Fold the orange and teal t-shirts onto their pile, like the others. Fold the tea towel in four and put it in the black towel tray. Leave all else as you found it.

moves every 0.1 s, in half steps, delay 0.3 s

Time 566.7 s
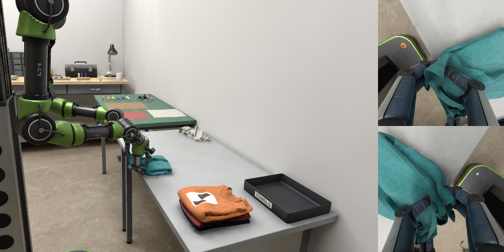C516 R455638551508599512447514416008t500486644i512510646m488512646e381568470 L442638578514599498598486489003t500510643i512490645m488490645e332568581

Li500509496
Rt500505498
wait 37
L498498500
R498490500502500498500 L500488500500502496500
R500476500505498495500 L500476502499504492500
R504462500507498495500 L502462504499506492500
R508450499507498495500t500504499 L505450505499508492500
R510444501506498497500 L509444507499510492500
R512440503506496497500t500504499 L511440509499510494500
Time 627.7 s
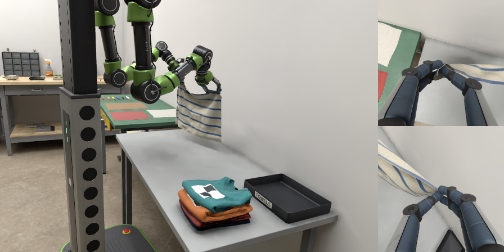C516 R541556627565562545573433486000t500494646i512503648m488503647e457548550 L492556699541587528556500417000t500505643i512495645m488494645e401547647

hold
hold
hold
hold
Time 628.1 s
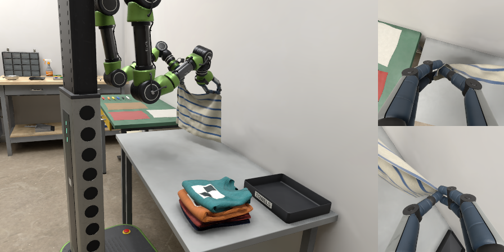C516 R541556627565562545573433486000t500494646i512503648m488503647e457548550 L492556699541587528556500417000t500505643i512495645m488494645e401547647

hold
hold
hold
hold
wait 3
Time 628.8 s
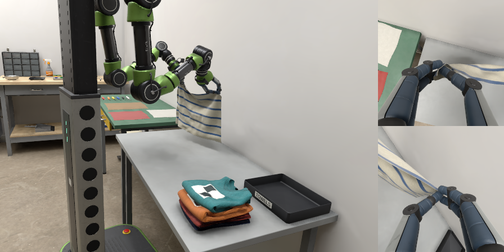C516 R541556627565562545573433486000t500494646i512503648m488503647e457548550 L492556699541587528556500417000t500505643i512495645m488494645e401547647

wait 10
R510504501498498500500 L508504503510512499500
R521508504496496498500 L519508508518522500500
R531512506494496499500 L527514511526532501500
R535514508492494499500 L532514514529536503500
R537514508492494501500 L534516514530536502500
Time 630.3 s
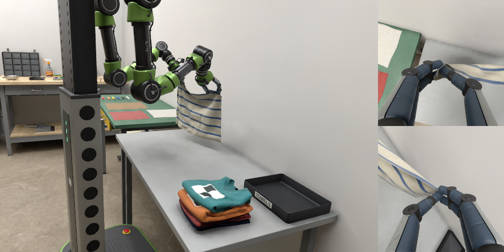C516 R541556627565562545573433487000t500494646i512503648m488503647e457548550 L492556699542586529554502416000t500505643i512495645m488494645e401547647

R537514506490494501500 L534516512530538502500
R535514506490494501500 L534516512530536502500
R535514506490494501500 L532514512530538502500
R535514506492494499500 L532514514530536502500
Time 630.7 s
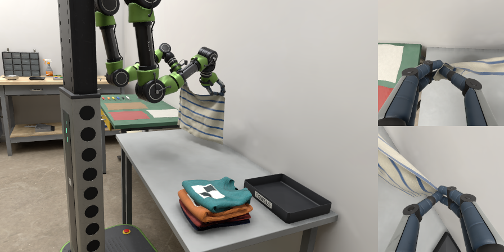C516 R547559628563564544573433492000t500494646i512503648m488503647e461548553 L497559702547582534538516409000t500505643i512495645m488494645e404547649

R535514506492496499500 L530514513530536502500
R525510505 L523510509522526501500
hold
hold
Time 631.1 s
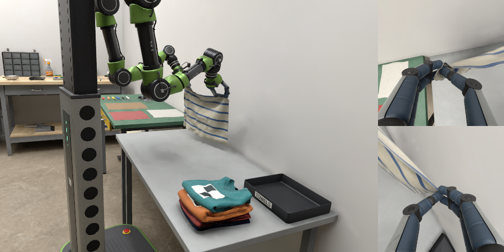C516 R552561629562566543574433497000t500494646i512503648m488503647e467547557 L503561704553577537519531407000t500505643i512495645m488494645e407546651

hold
hold
hold
hold
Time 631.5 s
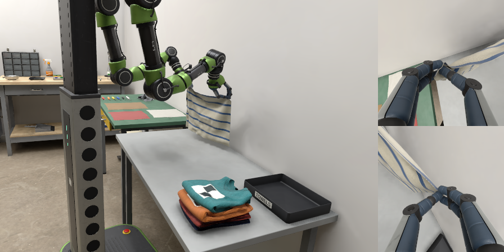C516 R555562630562567542574432499000t500494646i512503648m488503647e469546559 L505562705556574538511538408000t500505643i512495645m488494645e408546651

hold
L498500500
L498500502
hold
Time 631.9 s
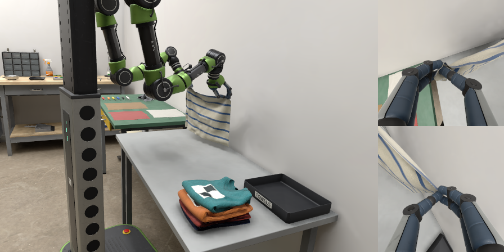C516 R555562630562567542574432499000t500494646i512503648m488503647e469546559 L505562705556574538511538408000t500505643i512495645m488494645e408546651

R498498498500498500500
hold
L498498498
hold
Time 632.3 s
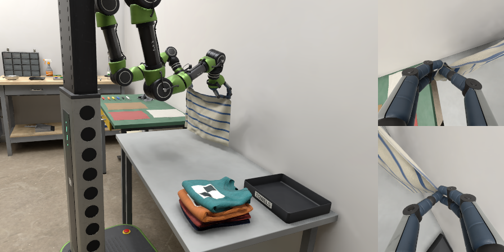C516 R555562630562567542574432499000t500494646i512503648m488503647e469546559 L505562705556574538511538408000t500505643i512495645m488494645e408546652

hold
hold
hold
hold
hold
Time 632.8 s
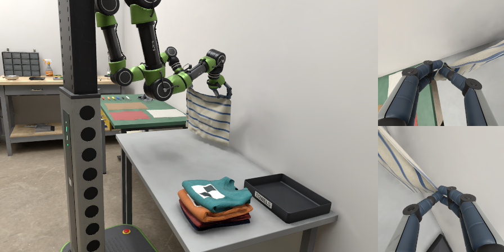C516 R555562630561567542574432500000t500494646i512503648m488503647e469546559 L505562705556574538511538408000t500505643i512495645m488494645e408546652

hold
R495514495500500502500 L496514497500500502500
R493528493498500504500 L491528495498500504500
R491542491497500504500 L489542493497500504500
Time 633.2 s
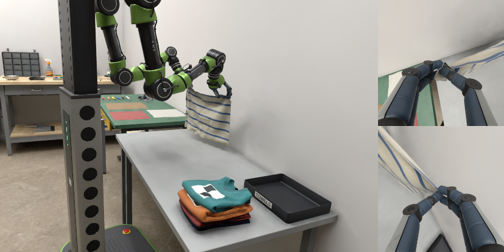C516 R555562630561567542574432500000t500494646i512503648m488503647e469546559 L505562705556574538511538408000t500505643i512495645m488494645e408546652

R487544490497500504500 L487544490497500504500
R478542483497500504500 L476540485495500505500
R465536476495500507500 L465534476495498507500
R458530469495500507500 L456530471493498507500
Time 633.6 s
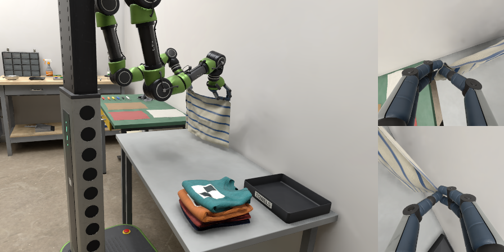C516 R555566629560568542575434500000t500494646i512503648m488503647e469546558 L505566705554575537510538408000t500505643i512495645m488494645e408546651

R454526467495500507500 L452528467493496507500
R452526465495500507500 L450526466491496507500
R452528465495500509500 L450528466491496509500
R447536464493500511500 L447536464489496511500
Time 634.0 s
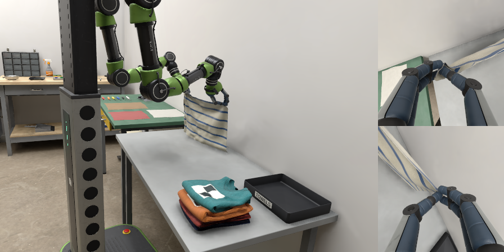C516 R551572626558571540577436502000t500494646i512503648m488503647e465547556 L500572702552578535510536407000t500505643i512495645m488494645e404547648

R443546460493500513500 L443546460489496511500
R441554459491500513500 L439554459488496514500
R436558457491500513500 L436558457488494514500
R436560455490500513500 L436560457486494514500
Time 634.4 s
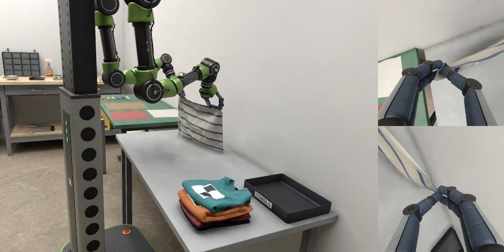C516 R543576621555574538579439504000t500494646i512503648m488503647e459548551 L493576697548582532510532406000t500505643i512495645m488494645e399548644

R436560457490500515500 L436562455486494516500
R436564455490500515500 L436562455486494516500
R436566455488500518500 L434564455484494518500
R434568455488500518500 L434568455484494520500
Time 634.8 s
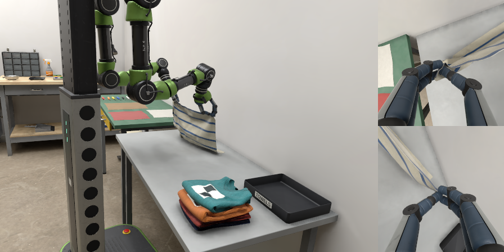C516 R534585615550580535583445506000t500494646i512503648m488503647e452548546 L483585691541587528511526404000t500505643i512495645m488494645e392548639

R434566455488500518500 L432568456482494520500
R432568456488500518500 L432568454484494520500
R434568453488500518500 L432568454484494520500
R430566450488500518500 L428568450484494522500
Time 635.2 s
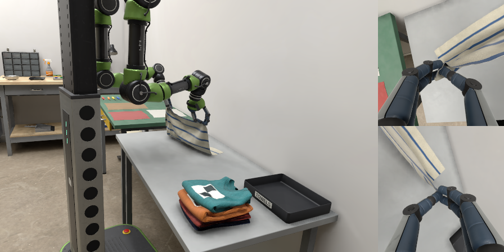C516 R524595608543585530588453509000t500494646i512503648m488503647e447548542 L474595684532592522512519403000t500505643i512495645m488494645e387548635

R425566448488500518500 L425566448484494522500
R421564445488500518500 L419564445484494522500
R419562447488500518500 L421560447484494520500
R428552450490500515500 L428552450486494518500
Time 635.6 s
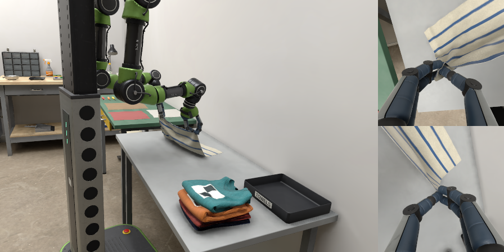C516 R514606601534591524592462512000t500494646i512503648m488503647e441547538 L463606677521597515513512402000t500505643i512495645m488494645e382547631

R439540459491500513500 L439540459488494516500
R447532464491500511500 L445532464491496513500
R454526469493500511500 L454528469493496511500
R467518478 L467520476495498509500
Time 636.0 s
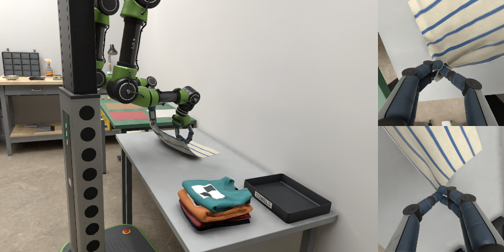C516 R502616593526595518595471514000t500495646i512503648m488503647e436546534 L451616669510599507516505401000t500505643i512495646m488494645e378546627

L480510486
R491504493498500502500
hold
hold
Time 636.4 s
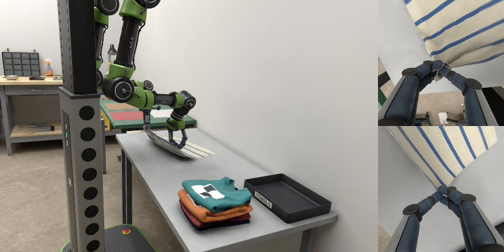C516 R494621588521597515596477515000t500495646i512503648m488503647e433544532 L443621663504600503518502402000t500505643i512495646m488494645e375546624

R500500500
hold
hold
hold
